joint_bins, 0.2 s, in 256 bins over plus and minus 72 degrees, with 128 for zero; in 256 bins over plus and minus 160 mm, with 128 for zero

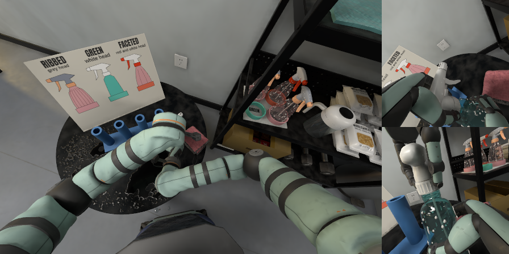R joints 67 23 -85 93 111 127 -43, 554 -23 65, 79 36 -50, 41 -91 -1, 50, tips 12 7 105, 17 68 105, 3 72 105. L joints 66 14 -45 104 50 -130 107, 554 -28 159, -6 3 -100, -100 0 6, 26, tips 13 -18 104, 18 -56 105, 4 -57 105. Torso joints 11. Base. Head -12 34. Camera 333 -18 636, 41 -17 -90, -17 -98 10

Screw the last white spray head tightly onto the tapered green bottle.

128 128 128 128 128 128 128 111 128 128 128 128 128 128 128 128 128 133 143 122 133 133 159 92 36 128 128 128 128 128 128 128 128 128 128 128 128 128 128 128
